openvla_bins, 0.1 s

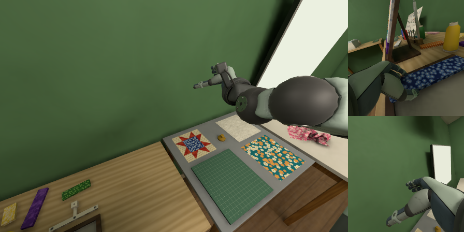R 99 -120 418, -64 -17 75, 64 -65 41, 81, tips 13 -10 103, 18 89 104, 3 90 105, -11 90 102. L -456 622 421, -37 38 85, 85 -23 47, 26, tips 14 -13 104, 13 -64 106, 6 -38 52, -9 -36 47. Base. Head -14 36. Camera 779, 0 -80 -60

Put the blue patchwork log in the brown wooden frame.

128 128 128 128 128 128 255 128 128 128 128 128 128 128 128 128 128 128 128 127 128 129 129 128 129 33 128 128 128 128 128 128 128 128 128 128 128 128 128 128 128 128 128
